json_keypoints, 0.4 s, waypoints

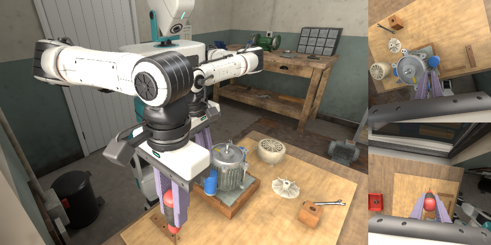R 580 -302 260, 0 0 -100, -98 -17 0, 28. L 417 -79 186, 6 20 -98, 1 -98 -20, 10. Base. Camera 806 -425 597, -72 49 -49, 57 82 -2
{"right": {"points": [580.3, -301.8, 380.0, 604.2, -297.4, 260.0, 556.5, -305.8, 260.0]}, "left": {"points": [410.3, -102.8, 303.9, 417.2, -93.5, 183.5, 416.8, -63.9, 189.5]}, "base": [0.0, 0.0, 0.000]}

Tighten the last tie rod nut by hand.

{"right": {"points": [580.5, -302.0, 380.3, 590.5, -300.1, 260.3, 570.5, -303.6, 260.3]}, "left": {"points": [410.3, -103.0, 303.9, 406.0, -87.9, 184.1, 427.9, -69.6, 189.1]}, "base": [0.0, -0.1, 0.000]}
